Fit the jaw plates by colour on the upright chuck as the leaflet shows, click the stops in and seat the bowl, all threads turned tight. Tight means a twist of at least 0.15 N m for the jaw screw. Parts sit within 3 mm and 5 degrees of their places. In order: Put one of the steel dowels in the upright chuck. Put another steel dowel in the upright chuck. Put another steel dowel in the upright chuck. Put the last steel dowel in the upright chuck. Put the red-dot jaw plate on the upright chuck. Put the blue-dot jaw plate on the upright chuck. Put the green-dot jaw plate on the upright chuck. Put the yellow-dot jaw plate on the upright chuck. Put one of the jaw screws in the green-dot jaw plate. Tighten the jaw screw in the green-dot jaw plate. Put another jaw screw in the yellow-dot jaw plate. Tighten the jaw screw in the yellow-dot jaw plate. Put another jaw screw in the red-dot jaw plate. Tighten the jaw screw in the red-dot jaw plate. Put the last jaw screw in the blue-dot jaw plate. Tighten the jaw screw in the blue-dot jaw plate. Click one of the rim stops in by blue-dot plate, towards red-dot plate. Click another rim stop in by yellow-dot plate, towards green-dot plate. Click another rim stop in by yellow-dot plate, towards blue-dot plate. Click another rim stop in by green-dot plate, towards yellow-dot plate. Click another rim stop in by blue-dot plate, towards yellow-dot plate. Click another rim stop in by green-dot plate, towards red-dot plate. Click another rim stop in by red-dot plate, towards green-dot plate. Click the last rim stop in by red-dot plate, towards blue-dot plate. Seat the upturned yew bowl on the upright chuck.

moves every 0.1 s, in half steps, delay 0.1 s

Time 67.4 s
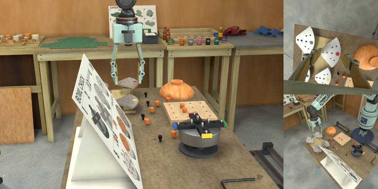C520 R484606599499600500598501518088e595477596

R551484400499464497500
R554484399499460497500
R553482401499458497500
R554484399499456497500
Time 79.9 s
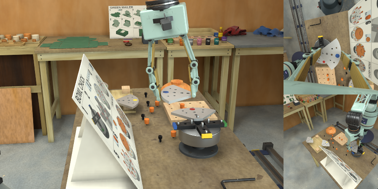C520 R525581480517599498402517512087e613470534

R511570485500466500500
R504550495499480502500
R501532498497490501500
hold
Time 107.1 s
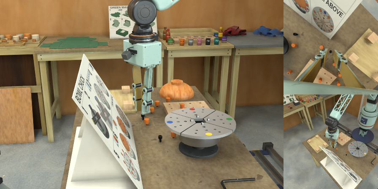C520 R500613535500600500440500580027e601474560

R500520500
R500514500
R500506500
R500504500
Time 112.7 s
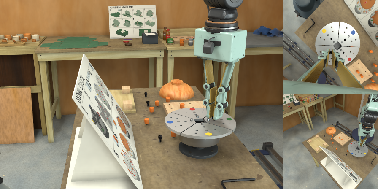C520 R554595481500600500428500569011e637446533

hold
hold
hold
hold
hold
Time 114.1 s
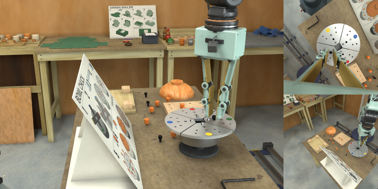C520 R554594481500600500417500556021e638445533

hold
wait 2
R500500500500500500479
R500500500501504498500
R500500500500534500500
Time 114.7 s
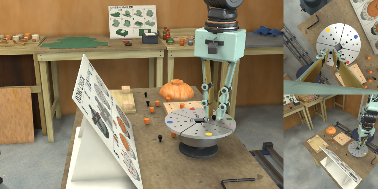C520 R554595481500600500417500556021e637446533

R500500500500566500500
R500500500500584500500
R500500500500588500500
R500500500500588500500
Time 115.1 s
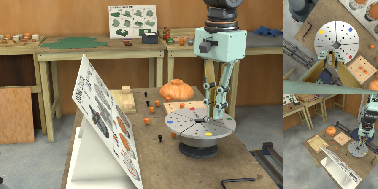C520 R554595481500600500444500583011e637446533

R500500500500570500510
R500500500500538500507
hold
hold
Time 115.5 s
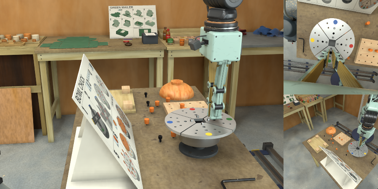C520 R554595481500600500489500599015e637446533

R504502500
R514506502
R520508505
R515506511
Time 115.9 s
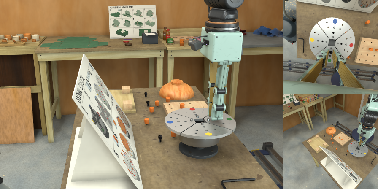C520 R555596481500600500489500599018e638445533

R502502514
R483502508
R470502504
R462500502
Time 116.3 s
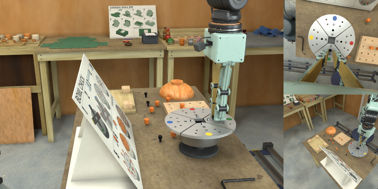C520 R556596482500600500489500599019e638445534

R469500495
R481500483
R501500478
R520500485
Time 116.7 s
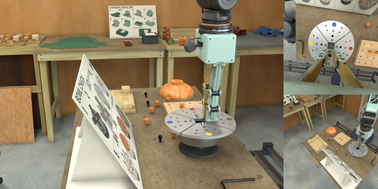C520 R550597481501600500489500599018e634448533

R533500495
R538500498
R531498503
R516498518
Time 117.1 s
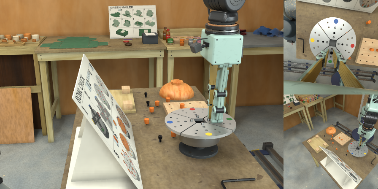C520 R555597480500600501489499599020e638446532

R496498523
R478498514
R466500502
R464500501
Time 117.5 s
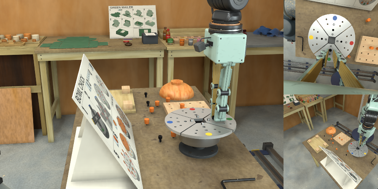C520 R556597482500600500489500599019e638445534

R469500495
R482500481
R502498477
R522500486
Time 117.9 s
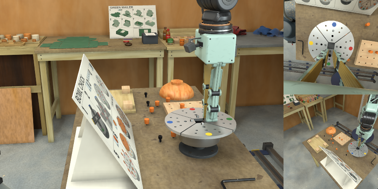C520 R550597481501600500489500599018e634448533

R533500495
R537500497
R532498497
hold
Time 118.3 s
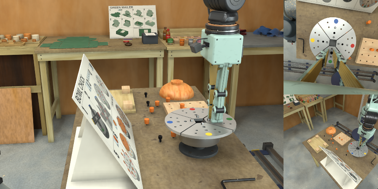C520 R555597480500600501489499599020e638446532

hold
hold
R499498508
R495498520
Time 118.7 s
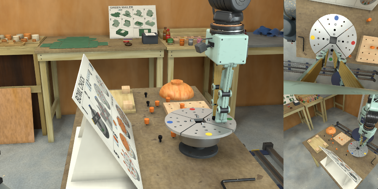C520 R557597480500600501490499599020e639445532

R485498519
R473500507498500499500
R464502501
R465502500
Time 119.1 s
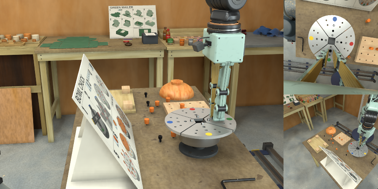C520 R555596482500600500489500599019e638445534

R477502488
R493500477
R513500480
R527500493
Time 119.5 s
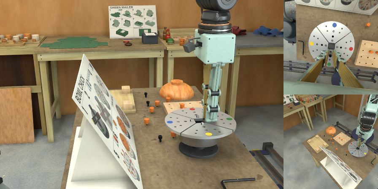C520 R550597480501600500489500599018e634449532

R537500497
R538500499
R524498511
R505498522
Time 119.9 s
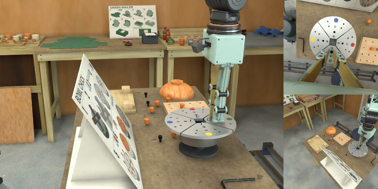C520 R556597480499600501489499599020e638445532

R485498519
R471500507
R464500501
R465500500
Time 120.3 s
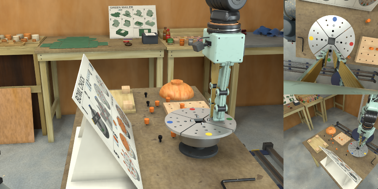C520 R555596482500600500489500599019e638445534

R477500488
R493500477
R513500480
R527500493
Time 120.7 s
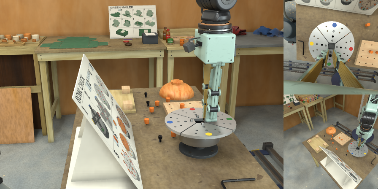C520 R550596480501600500489500599018e634449532

R537502497
R538502499
R524500511
R507504523
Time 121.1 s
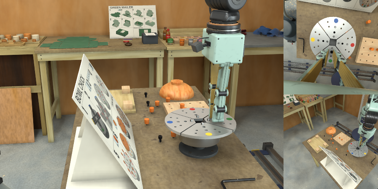C520 R556596480499600501489499599019e638445532

R487502520
R473500507
R462500501
R463500499
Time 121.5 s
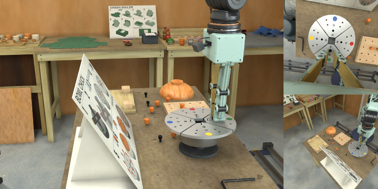C520 R555597482500600500489501599019e638445534

R477500488
R493502477
R513502480
R527500493
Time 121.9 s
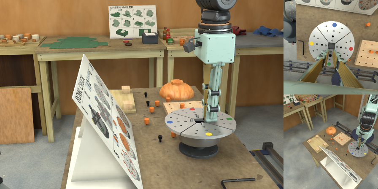C520 R550596480501600500489501599018e634449533

R537500497
R536500499
R523500504
R507500508497494497500
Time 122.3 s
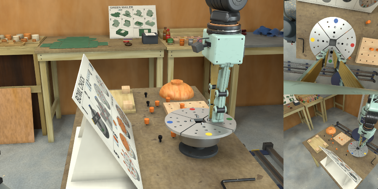C520 R555596480498600501489499599019e639445532

R498500510498466495500
R496498509499434497500
R497500507499436497482
R500500504501466498500
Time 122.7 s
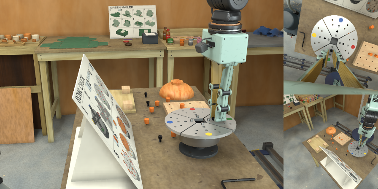C520 R556596482500600500467500594018e639445533

R500500500500490500500
hold
hold
hold
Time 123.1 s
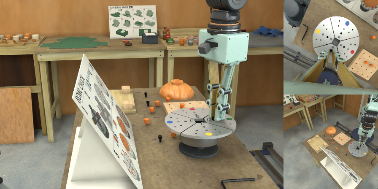C520 R556597482500600500452500588012e638445534

hold
hold
R502498496500530500500
R502498495500558500500
R502498495500570500500
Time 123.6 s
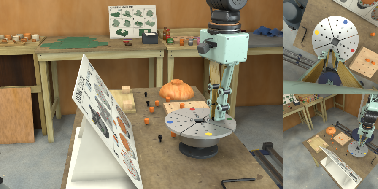C520 R556596482500600500464500593012e638445534

R501500494498570499500
R501500494496570498500
R499500493498566499500
R500500496500552500500
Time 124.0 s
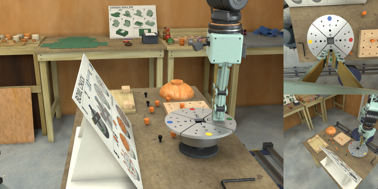C520 R556596481500600500514500599012e638445533

R500500496500534500500
R499500497497524501500
R499500497497522501500
R499500497500522500500
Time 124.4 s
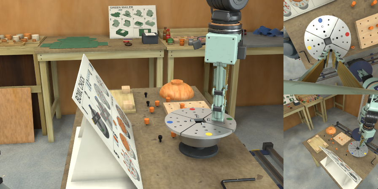C520 R556596480500600500538500593011e638445532

R500500500500496500500
hold
hold
hold
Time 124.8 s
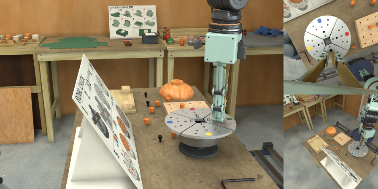C520 R556596480500600499538501592011e638445533

hold
R499502497502520501500
R497502497503542499500
R495502496501552498500
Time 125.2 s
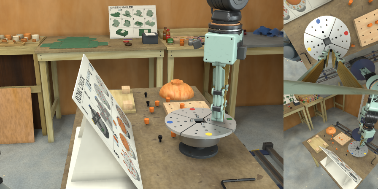C520 R556596480500600501546500589011e638445532

R495502496498550499500
R497502497497532501500
hold
R500502500499502502500
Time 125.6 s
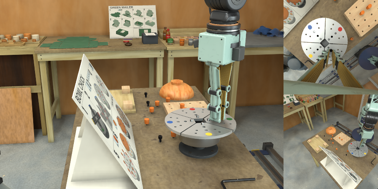C520 R556596479501600501569499573012e637446532

hold
hold
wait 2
R501502498500500500510
R501502498500500500508
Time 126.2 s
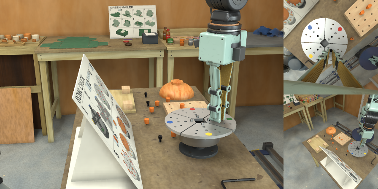C520 R556596479500600500569500572011e638446532

hold
R500502500
hold
hold
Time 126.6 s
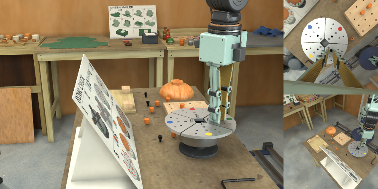C520 R556597479500600500569500573020e638446532

R500490500
R499470502
R494452508
R488446521
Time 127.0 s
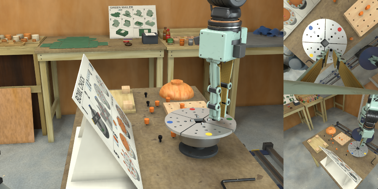C520 R555593479500600500569500572020e639445532

R478458538501498498500
R467480558
R458506573501498498507
R452522588
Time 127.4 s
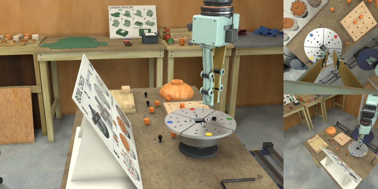C520 R550586488500600500568500573020e639442538

R447528593500498500500
R446530596
R448528597502496501500
R447526599
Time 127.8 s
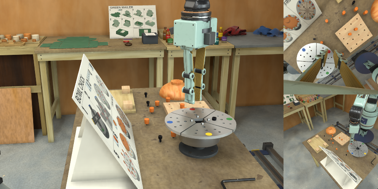C520 R540591507501600500567499574027e631444547

R446528596
R446530596501498503500
R446530596501496503500
R448528597503496503500
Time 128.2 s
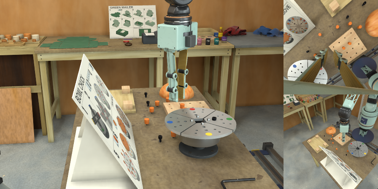C520 R528597527501600499565500576027e623449557

R446530596
R446530596503498503500
R446528596501498503500
R448528595501498503500
